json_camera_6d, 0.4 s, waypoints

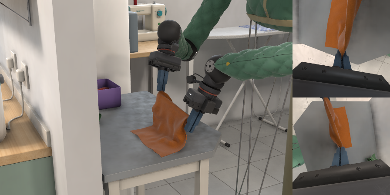R 52 -34 1493, -15 98 -14, -85 -20 -49, 2. L 138 96 1335, -40 88 26, 84 24 50, 3. Base. Camera 560, -2 -96 -30
{"right": {"position": [0.052, -0.034, 1.493], "rotation": [0.509, -0.049, -0.859, -0.847, -0.203, -0.491], "gripper": 0.002}, "left": {"position": [0.138, 0.096, 1.335], "rotation": [-0.373, -0.418, 0.829, 0.835, 0.238, 0.496], "gripper": 0.003}, "base": [0.000, 0.000, 0.000]}

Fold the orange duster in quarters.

{"right": {"position": [0.084, -0.005, 1.518], "rotation": [0.487, -0.068, -0.871, -0.871, -0.110, -0.479], "gripper": 0.001}, "left": {"position": [0.166, 0.119, 1.356], "rotation": [-0.367, -0.419, 0.830, 0.821, 0.273, 0.501], "gripper": 0.005}, "base": [0.000, 0.000, 0.000]}
